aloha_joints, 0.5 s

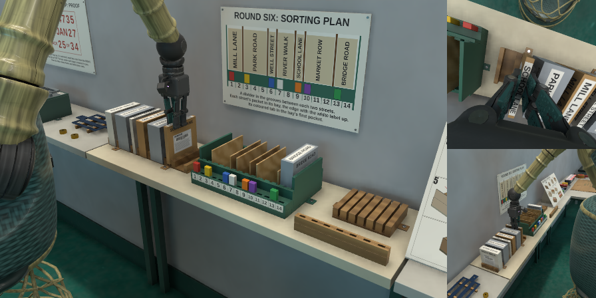R joints 154 -11 30 112 -6 -40 19, 600 94 143, 0 0 -100, -29 96 0, 13. Torso joints 510. Base. Camera 46 -1018 585, 50 77 -40, 83 -56 -3
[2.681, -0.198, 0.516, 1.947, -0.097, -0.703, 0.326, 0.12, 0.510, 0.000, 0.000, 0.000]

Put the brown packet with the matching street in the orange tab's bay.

[2.771, -0.109, 0.502, 1.910, -0.107, -0.858, 0.283, 0.09, 0.510, 0.000, 0.000, 0.000]
